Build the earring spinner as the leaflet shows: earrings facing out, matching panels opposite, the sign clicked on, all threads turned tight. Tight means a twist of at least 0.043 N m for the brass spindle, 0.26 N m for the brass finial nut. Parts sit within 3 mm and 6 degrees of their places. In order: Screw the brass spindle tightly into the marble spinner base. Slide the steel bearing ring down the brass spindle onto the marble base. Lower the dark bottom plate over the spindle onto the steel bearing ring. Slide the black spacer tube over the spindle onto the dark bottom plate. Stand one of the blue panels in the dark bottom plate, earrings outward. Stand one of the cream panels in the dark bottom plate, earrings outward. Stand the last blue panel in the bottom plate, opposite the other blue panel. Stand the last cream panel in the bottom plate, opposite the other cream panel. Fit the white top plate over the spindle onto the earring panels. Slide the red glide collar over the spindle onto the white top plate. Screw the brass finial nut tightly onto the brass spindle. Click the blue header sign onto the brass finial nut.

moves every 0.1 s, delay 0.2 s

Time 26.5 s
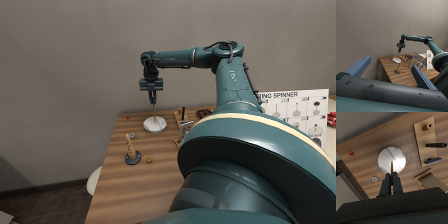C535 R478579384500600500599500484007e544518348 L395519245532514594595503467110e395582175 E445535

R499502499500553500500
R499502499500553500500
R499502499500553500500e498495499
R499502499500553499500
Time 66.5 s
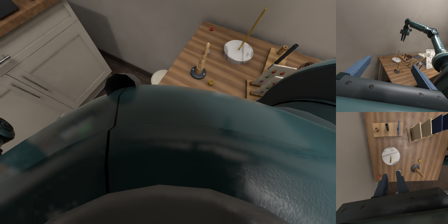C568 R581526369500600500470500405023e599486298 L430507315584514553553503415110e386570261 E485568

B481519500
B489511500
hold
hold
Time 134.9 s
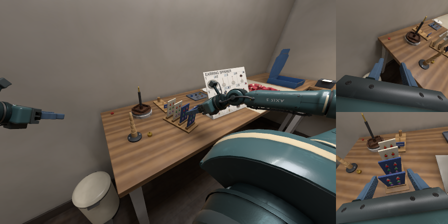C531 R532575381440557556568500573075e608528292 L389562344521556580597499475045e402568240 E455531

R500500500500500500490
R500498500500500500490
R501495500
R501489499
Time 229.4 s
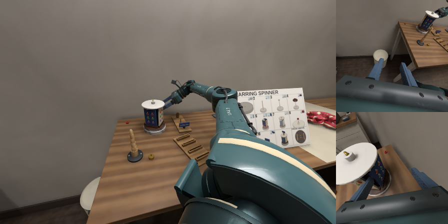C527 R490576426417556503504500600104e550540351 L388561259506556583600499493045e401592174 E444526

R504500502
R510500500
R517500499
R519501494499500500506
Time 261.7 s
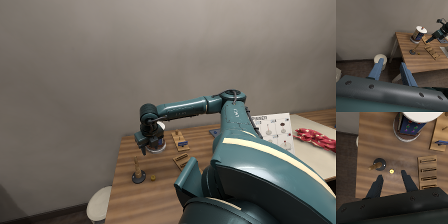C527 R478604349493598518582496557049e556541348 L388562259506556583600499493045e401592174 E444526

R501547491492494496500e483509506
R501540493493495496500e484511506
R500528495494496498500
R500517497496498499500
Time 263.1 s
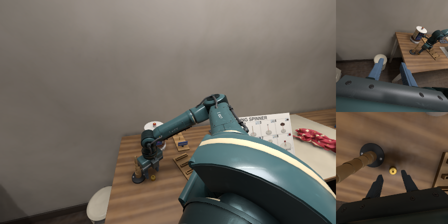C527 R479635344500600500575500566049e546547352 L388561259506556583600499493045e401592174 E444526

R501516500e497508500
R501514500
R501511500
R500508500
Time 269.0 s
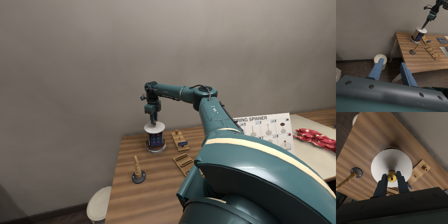C527 R478596403500600500542500591025e534540354 L388562259506556583600499493045e401592174 E444526

hold
hold
R500502500501521500504
R500502500501543500500
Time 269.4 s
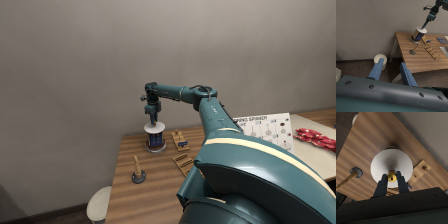C527 R478597403500600500542500591025e534540354 L388562259506556583600499493045e401592174 E444526

R500502500501551500500
R500502500501552500500e499497500
R500502501501552500500
R500502501501552500500
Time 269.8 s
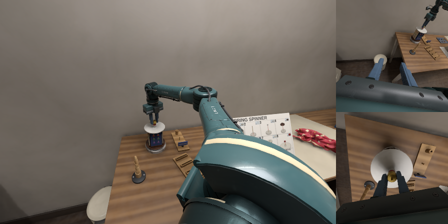C527 R478597403500600500586500551025e534540354 L388562259506556583600499493045e401592174 E444526

R500502500501552501500
R500502500501552501500
R500502501501553501500
R500502501500553500500
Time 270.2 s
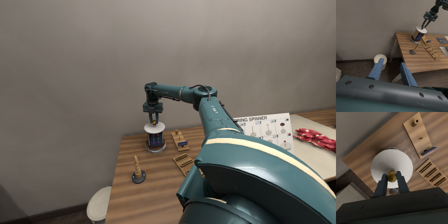C527 R478597403500600501597500477025e533540354 L388562259506556583600499493045e401592174 E444526

R500502500500552501500e499496500
R500502500501552501500
R500502501501552501500
R501502501501552500500
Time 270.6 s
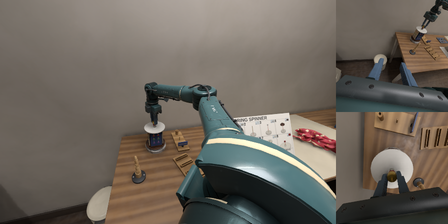C527 R478597403500600500553500415025e533539354 L388562259506556583600499493045e401592175 E444526

R501502500501552500500
R500502500501549501500
R501502500501531501500
R501502500
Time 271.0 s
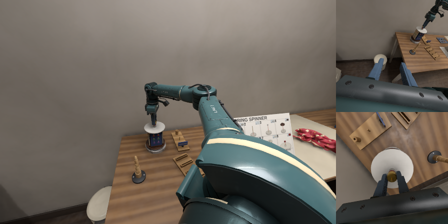C527 R478597403500600500478500402025e533539354 L388562259506556583600499493045e401592174 E444526

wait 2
R501501500
R501499500
R501498500
R501497500
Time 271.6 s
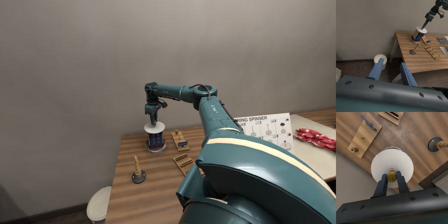C527 R478597403500600500461500408025e534539354 L388562259506556583600499493045e401592174 E444526

hold
hold
R500497500500500499511
hold
hold
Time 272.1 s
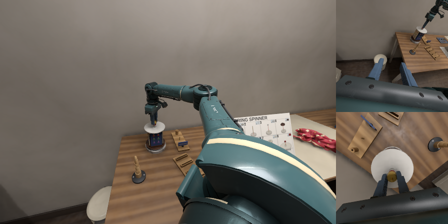C527 R478597403500600500461500408026e534539353 L388562259506556582600499493045e401592174 E444526

hold
R500501500500488500500
R500501500500466500500
R500502500499451499500
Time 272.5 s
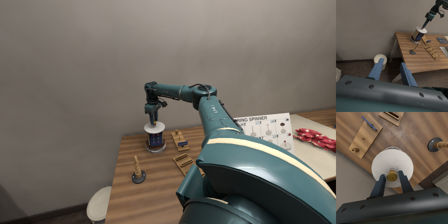C527 R478596403500600500463500407036e533539354 L388562259506556583600499493045e401592174 E444526

R500502500499446499500e500498499
R500502500499445500500
R500501500499445500500
R501502500499446499500
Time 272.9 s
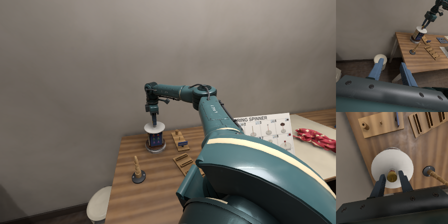C527 R478597403500600500534500406036e533539354 L388562259506556583600499493045e401592174 E444526

R500502500500446499500
R500502500500445500500
R500501500499445500500
R500501500499445499500
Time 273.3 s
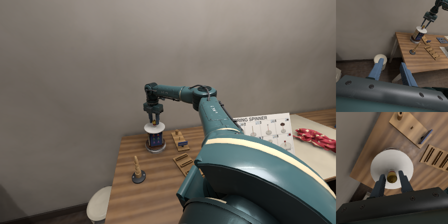C527 R478598403500600500592500461036e533540354 L388562259506556583600499493045e401592174 E444526

R500502500499445499500e500498499
R500502500499446500500
R499501500499446500500
R500502500500445499500
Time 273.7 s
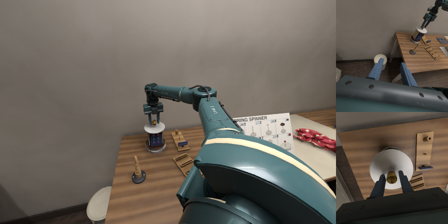C527 R478598403500600500591500542036e533540354 L388562259506556583600499493045e401592174 E444526

R500502500500445499500
R500501500499446500500
R500501500499446500500
R501502500499445499500
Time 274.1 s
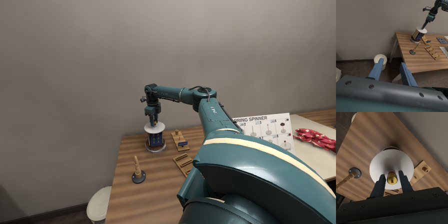C527 R477599403500600500531499595036e533541354 L388562259506556583600499493045e401592174 E444526

R500502500499445499500e500498499
R500502500499445500500
R499501500499446500500
R500502500499446499500
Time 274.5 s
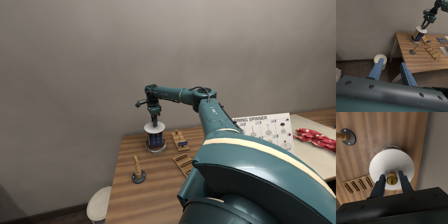C527 R478600403500600500451500587036e533541354 L388562259506556583600499493045e401592174 E444526

R500502500500445499500
R500501500500445500500
R500501500499445500500
R500502500499445499500e500498499
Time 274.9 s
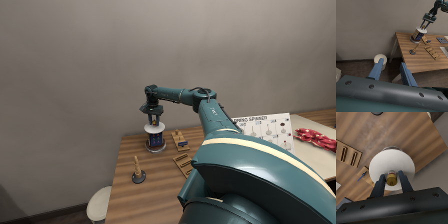C527 R478600403500600501403500523036e534542354 L388562259506556583600499493045e401592174 E444526

R500502500499446499500
R500501500499458499500
R500500500500480500500
R500500500500495500500
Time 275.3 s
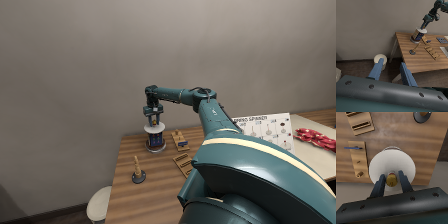C527 R478601403500600500416500446036e534542354 L388562259506556583600499493045e401592174 E444526

hold
hold
R500500500500500501500
R500500500499500501493
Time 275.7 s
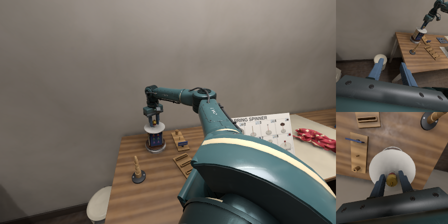C527 R478601403500600500422500438036e533542354 L388562259506556583600499493045e401592174 E444526

hold
hold
R500500500500500500493
hold
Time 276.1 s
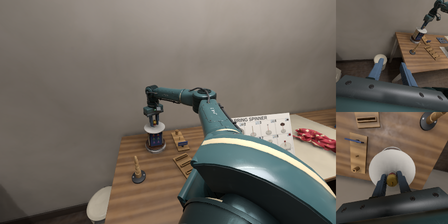C527 R478601403499600499422499438029e533542354 L388562259506556583600499493045e401592174 E444526

R500500500500500500493
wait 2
R500500500500504500500
R500500500500523500500
R500500500500543500500
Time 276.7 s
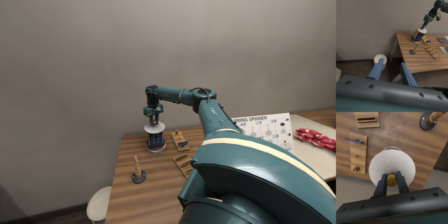C527 R478601403499600499422499438025e533542354 L388562259506556583600499493045e401592174 E444526

R500500500500553500500
R500500500501555500500
R500500500501555500500e500496500
R500500500500555500500
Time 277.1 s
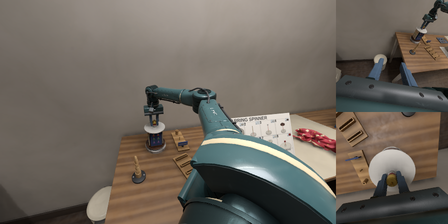C527 R478601403499600499401499487025e533542354 L388562259506556583600499493045e401592174 E444526

R500500500500554500500
R500500500501554500500
R500501500501555500500
R500501500500555500500
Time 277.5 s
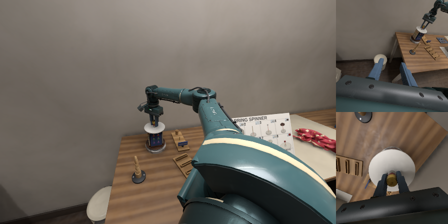C527 R478601403499600499423500564025e533542354 L388562259506556583600499493045e401592174 E444526

R500501500500555500500
R500501500501555500500e500496500
R500501500501555500500
R500501500500555500500
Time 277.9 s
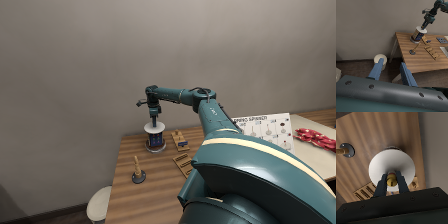C527 R478601403499600499496501600025e533542354 L388562259506556583600499493045e401592174 E444526

R500501500501554500500
R500501500501554500500
R500501500500555500500
R500501500500555500500
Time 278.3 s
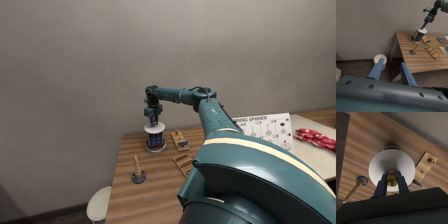C527 R478601403499600499571501571025e533541354 L388562259506556583600499493045e401593174 E444526

R500501500500555500500e499496500
R500501500500555500500
R500501500500555500500
R500501500500555500500
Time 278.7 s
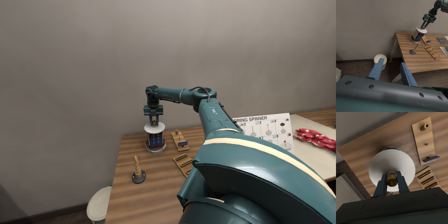C527 R478601403499600499600501496025e533541354 L388562259506556583600499493045e401592174 E444526

R500501500500555500500
R500501500500554500500
R500501500500554500500
R500501500500555500500
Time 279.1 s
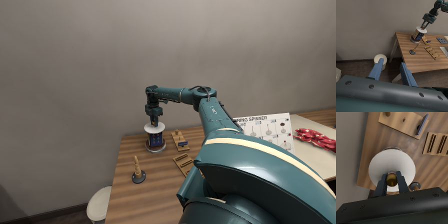C527 R477601403499600499564500424025e534540354 L388562259506556583600499493045e401592174 E444526

R500501500500555500500e499497500
R500501500500551500500
R500501500500532500500
hold
